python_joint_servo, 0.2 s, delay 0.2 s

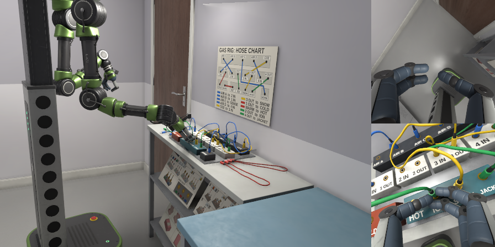R joints 40 -5 92 63 -72 48, 519 -409 900, 66 -15 -73, -40 -90 -18, 0, tips 0 -9 128, 12 12 132, -12 -2 128. L joints 26 -14 140 27 -109 100, 358 341 1058, 11 33 -94, 48 -84 -24, 16, tips 0 17 130, 12 -16 131, -12 -16 130. Torso joints 744. Base. Camera -301 -1566 1334, 54 80 -24, 83 -55 3
right.servo_j([0.696, -0.096, 1.608, 1.101, -1.252, 0.842])
right.gripper.move(0.000)
right.move_thumb(0.000, -0.009, 0.128)
right.move_index(0.012, 0.012, 0.132)
right.move_middle(-0.012, -0.002, 0.128)
left.servo_j([0.449, -0.247, 2.451, 0.474, -1.909, 1.749])
left.gripper.move(0.016)
left.move_thumb(0.000, 0.017, 0.130)
left.move_index(0.012, -0.016, 0.131)
left.move_middle(-0.012, -0.016, 0.130)
torso.move(0.744)
base.move(0.000, 0.000, 0.000)

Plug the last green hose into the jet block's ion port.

right.servo_j([0.679, -0.082, 1.620, 1.027, -1.273, 0.926])
right.move_thumb(0.000, 0.000, 0.123)
right.move_index(0.012, 0.000, 0.126)
right.move_middle(-0.012, -0.005, 0.126)
left.servo_j([0.448, -0.247, 2.451, 0.473, -1.910, 1.751])
left.move_thumb(0.000, 0.018, 0.130)
left.move_middle(-0.012, -0.015, 0.131)
